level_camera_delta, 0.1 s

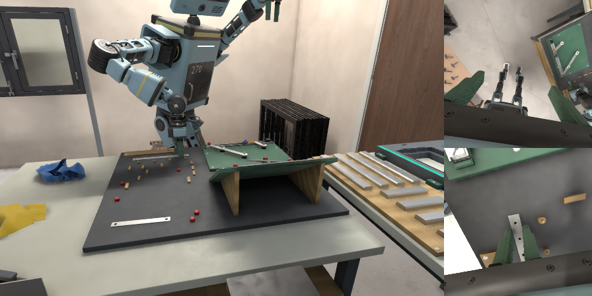R -172 418 973, 0 100 0, 20 0 -98, 16. L 231 -111 1313, 0 100 0, -47 0 -88, 110. Base. Camera 445, 0 38 93, 100 0 0

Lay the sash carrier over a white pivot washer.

R500500500500500500515 L500500500
